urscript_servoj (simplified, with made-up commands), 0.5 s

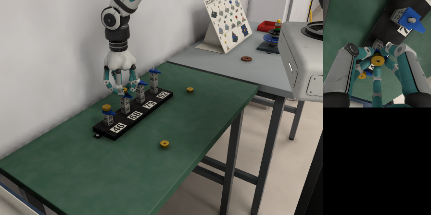R joints 9 54 87 -2 39 -145, 639 -108 116, 0 0 -100, -73 68 0, 33, tips 0 -25 147, 24 -8 147, 15 20 147, -14 20 147, -23 -8 147. Torso joints 870. Base. Camera 295 741 599, 20 -83 -53, -97 -22 -2
servoj([0.1504, 0.9452, 1.5158, -0.0299, 0.6840, -2.5226])
rq_move(201)
set_thumb([0.000, -0.025, 0.147])
set_index([0.024, -0.008, 0.147])
set_middle([0.015, 0.020, 0.147])
set_ring([-0.014, 0.020, 0.147])
set_little([-0.023, -0.008, 0.147])
set_torso([0.870])
set_base([0.000, 0.000, 0.0000])

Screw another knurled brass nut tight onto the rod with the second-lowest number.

servoj([0.1509, 0.9454, 1.5160, -0.0280, 0.6847, -2.9327])
rq_move(202)
set_index([0.024, -0.008, 0.146])
set_little([-0.023, -0.007, 0.146])
set_base([0.000, 0.000, 0.0001])
